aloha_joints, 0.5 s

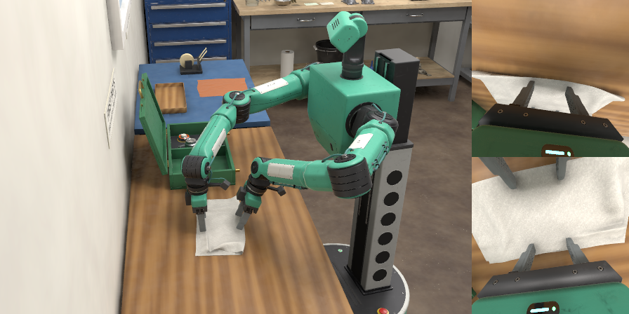R joints 88 -18 -102 40 -79 83 -111, 646 196 20, -7 1 -100, 20 98 0, 65. L joints 105 53 -122 127 -118 58 -109, 525 220 22, 38 -10 -92, 22 98 -1, 65. Torso joints 579. Base. Camera 912 1648 1064, -22 -85 -48, -97 26 -1
[1.826, 0.924, -2.129, 2.213, -2.067, 1.016, -1.909, 0.59, 1.541, -0.314, -1.780, 0.700, -1.371, 1.445, -1.940, 0.59, 0.579, 0.000, 0.000, 0.000]

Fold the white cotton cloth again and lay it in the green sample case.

[1.816, 0.911, -2.155, 2.197, -2.089, 0.992, -1.898, 0.56, 1.520, -0.330, -1.788, 0.661, -1.376, 1.442, -1.961, 0.54, 0.577, 0.000, 0.000, 0.000]
